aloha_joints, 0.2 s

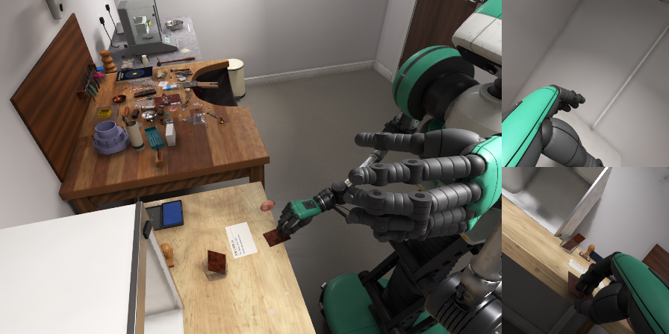R joints -19 25 -24 108 -66 -19 84, 431 -137 3, 63 11 -77, 75 14 64, 10, tips 15 36 125, 24 61 126, 7 63 125, -10 40 66, -21 39 60. L joints 57 16 5 126 11 -87 77, 499 266 660, 86 -50 -11, -50 -81 -31, 96, tips 15 12 123, 21 -106 124, 4 -106 125, -13 -107 122, -28 -104 102. Torso joints 392. Camera 645 467 854, -13 -74 -66, -97 22 -5
[0.997, 0.285, 0.093, 2.195, 0.192, -1.514, 1.340, 1.00, 0.015, 0.012, 0.123, 0.021, -0.106, 0.124, 0.004, -0.106, 0.125, -0.013, -0.107, 0.122, -0.028, -0.104, 0.102, -0.323, 0.442, -0.415, 1.883, -1.156, -0.329, 1.463, 0.11, 0.015, 0.036, 0.125, 0.024, 0.061, 0.126, 0.007, 0.063, 0.125, -0.010, 0.040, 0.066, -0.021, 0.039, 0.060, 0.392]

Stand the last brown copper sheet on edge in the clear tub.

[0.998, 0.285, 0.092, 2.194, 0.192, -1.513, 1.340, 1.00, 0.015, 0.012, 0.123, 0.021, -0.106, 0.124, 0.004, -0.106, 0.125, -0.013, -0.107, 0.122, -0.028, -0.104, 0.102, -0.321, 0.442, -0.416, 1.882, -1.154, -0.329, 1.463, 0.00, 0.016, 0.043, 0.122, 0.023, 0.054, 0.124, 0.006, 0.059, 0.124, -0.010, 0.041, 0.064, -0.021, 0.040, 0.058, 0.391]
